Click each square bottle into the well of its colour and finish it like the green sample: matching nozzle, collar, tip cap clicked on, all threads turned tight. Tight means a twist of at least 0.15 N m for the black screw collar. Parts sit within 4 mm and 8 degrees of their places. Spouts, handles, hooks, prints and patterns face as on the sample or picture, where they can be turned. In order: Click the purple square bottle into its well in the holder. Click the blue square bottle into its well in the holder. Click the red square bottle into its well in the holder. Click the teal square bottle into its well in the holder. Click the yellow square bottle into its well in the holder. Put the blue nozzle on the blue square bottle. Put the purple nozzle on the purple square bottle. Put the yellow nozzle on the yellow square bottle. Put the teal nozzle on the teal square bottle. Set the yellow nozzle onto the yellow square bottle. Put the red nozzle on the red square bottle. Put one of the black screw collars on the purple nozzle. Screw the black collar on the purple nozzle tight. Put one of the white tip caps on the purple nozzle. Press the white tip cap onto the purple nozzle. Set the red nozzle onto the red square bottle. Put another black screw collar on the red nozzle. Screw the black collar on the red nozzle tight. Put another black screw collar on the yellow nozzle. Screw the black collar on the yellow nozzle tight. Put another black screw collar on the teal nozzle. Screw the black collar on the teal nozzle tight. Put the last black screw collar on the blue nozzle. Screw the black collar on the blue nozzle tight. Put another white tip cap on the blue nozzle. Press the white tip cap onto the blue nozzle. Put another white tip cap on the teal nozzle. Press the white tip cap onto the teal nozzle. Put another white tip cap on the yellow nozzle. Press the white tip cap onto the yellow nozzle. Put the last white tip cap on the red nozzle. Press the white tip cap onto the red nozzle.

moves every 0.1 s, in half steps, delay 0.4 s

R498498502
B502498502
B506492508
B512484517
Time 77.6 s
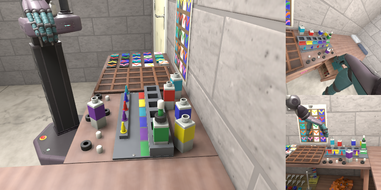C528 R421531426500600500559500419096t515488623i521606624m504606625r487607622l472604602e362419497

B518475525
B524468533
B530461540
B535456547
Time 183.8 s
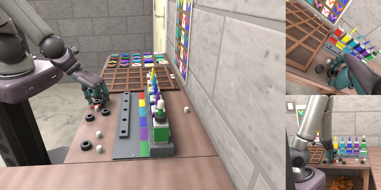C528 R456590413500600500600500491030t515524624i524570625m506568625r490540566l478539560e386462402

Rt500503499i500501500m500499499
Rt501510498i499499500m500496499r500500499l501500499
Rt502513497i499497499m500494498r500500497l501500497
Ri499495498
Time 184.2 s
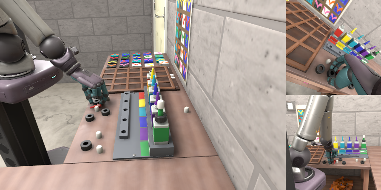C528 R456590413500600499600500491024t515526625i524565625m506565626r490540566l478539560e386462401

Rt501510498m500493498r500500497l501500497
R498500500i499495499r500500497l501500497
Rr500500497
Rt501511497r500500497l500500498
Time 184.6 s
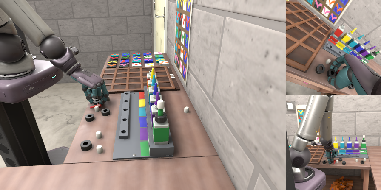C528 R456590413500600499600500491022t515528624i524565625m506565625r490540564l479539558e386462401

Rt501512497r500500497l500500498
Rl500500498
R500500500i499494498r500501498l500501498
Rt501512497
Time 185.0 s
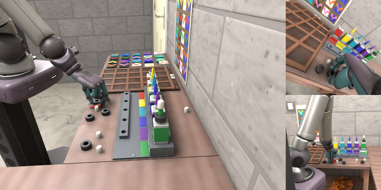C528 R456590413500600499600500491021t515528624i523565625m507564625r490540561l480539555e386462401

R502482500500496500500m499493497r499501499
R502452498502488500500t501513496r499501499l500501499
R510420491500478500500
R519404481500468500500r500501499l500501499
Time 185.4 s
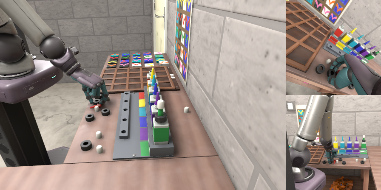C528 R456590413500600499600500491021t515528624i523565625m507564626r491540558l479540552e386462401

R534404466500460500500t501514496i499494498m500493497r500501499
R548410455500454500500e460508472
R559418445500454500500r500501499e487518449
R567428440500454500500e510526433
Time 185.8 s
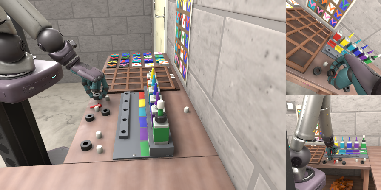C528 R457582412500600500600500499021t515528624i523565625m506564625r490541557l478541551e379459406

R573438436502454500500e527538416
R576446432502454500500e541546408
R578452432500454500500e553556407
R580460429500454500500e563562408
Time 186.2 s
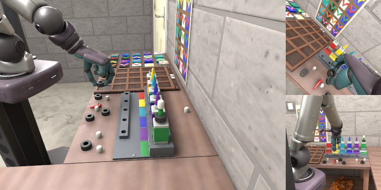C528 R466566405500600499597500525021t515528624i523565625m506564625r490542556l478542551e371459405

R580464429500454500500e573570416
R582468427500454500500e584576423
R584472427500456500500t500514497
R584476427500456500500
